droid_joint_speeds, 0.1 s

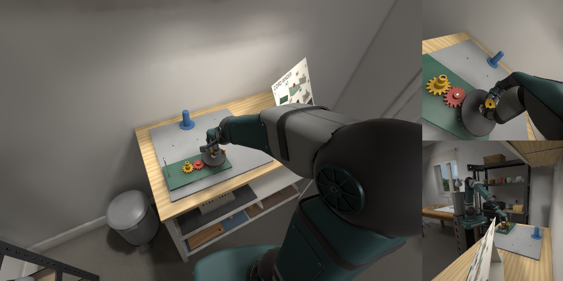R joints -11 -1 130 13 0, 493 101 94, 0 0 -100, 98 20 0, 19, tips 15 30 124, 23 62 125, 6 64 125. Torso joints 476. Base. Camera 21 164 630, 70 -8 -71, -11 -99 0

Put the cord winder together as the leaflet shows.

[0.01, -0.01, 0.06, -0.05, 0.00, 0.96, 0.000, 0.000, 0.000, 0.000, 0.000, 0.000, 0.000, 0.000, 0.000, 0.000, 0.000, 0.000, 0.00]
